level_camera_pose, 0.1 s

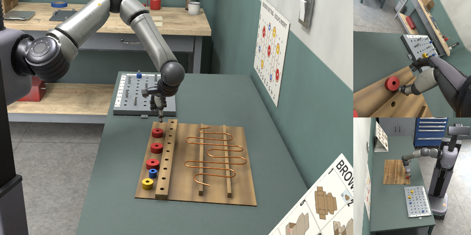R -37 616 1310, 0 100 1, -32 -1 95, 53, tips 13 7 105, 20 72 105, 5 72 106, -8 34 55. Base. Camera 689, 2 43 90, 100 -4 0
R491654577500600501468499595053t500500500i500500500m500500500r500500500 B500500500

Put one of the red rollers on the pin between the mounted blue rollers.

R491660574500600500467500594053t500499500i501500501
